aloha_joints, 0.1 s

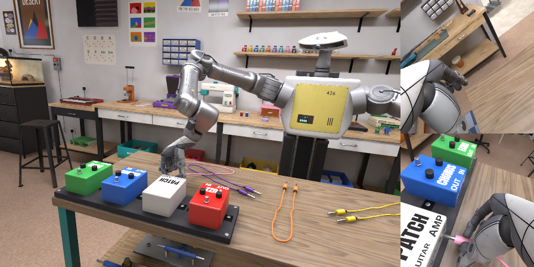R joints 93 73 -111 83 -101 65 -44, 675 -468 41, 33 19 -92, -9 -97 -23, 0, tips 18 39 123, 21 61 124, 7 49 67, -11 46 59. L joints 45 77 -8 127 76 -99 51, 559 377 287, 0 0 -100, -100 0 0, 104, tips 9 10 133, 25 -112 135, 6 -113 135, -11 -113 131. Torso joints 663. Base. Camera 1285 -189 382, -92 -30 -26, -32 95 5
[0.787, 1.336, -0.141, 2.225, 1.320, -1.731, 0.883, 1.00, 0.009, 0.010, 0.133, 0.025, -0.112, 0.135, 0.006, -0.113, 0.135, -0.011, -0.113, 0.131, 1.623, 1.277, -1.931, 1.440, -1.758, 1.142, -0.761, 0.00, 0.018, 0.039, 0.123, 0.021, 0.061, 0.124, 0.007, 0.049, 0.067, -0.011, 0.046, 0.059, 0.663, 0.000, 0.000, 0.000]

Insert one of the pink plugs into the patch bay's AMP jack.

[0.787, 1.336, -0.141, 2.224, 1.320, -1.731, 0.883, 1.00, 0.009, 0.010, 0.133, 0.025, -0.112, 0.135, 0.006, -0.113, 0.135, -0.011, -0.113, 0.131, 1.620, 1.268, -1.927, 1.422, -1.754, 1.140, -0.770, 0.00, 0.023, 0.055, 0.116, 0.021, 0.048, 0.117, 0.007, 0.049, 0.067, -0.011, 0.046, 0.060, 0.663, 0.000, 0.000, 0.000]
